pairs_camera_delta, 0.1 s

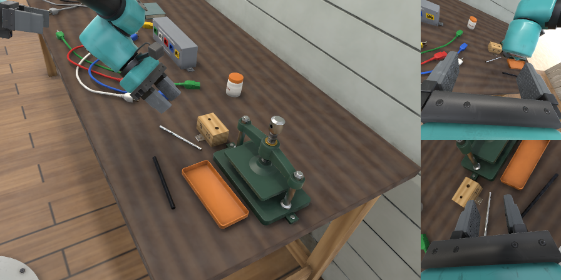R -99 -94 775, 69 67 28, -36 65 -67, 40. L -378 -266 742, 93 7 36, 30 42 -86, 94. Camera 614, 11 -73 -67

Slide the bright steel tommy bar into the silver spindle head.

R: position x=+1 y=+0 z=+40 rotation rx=-2.1 ry=+3.2 rz=+5.8 | L: position x=+0 y=+0 z=+0 rotation rx=+0.0 ry=+0.1 rz=+0.0
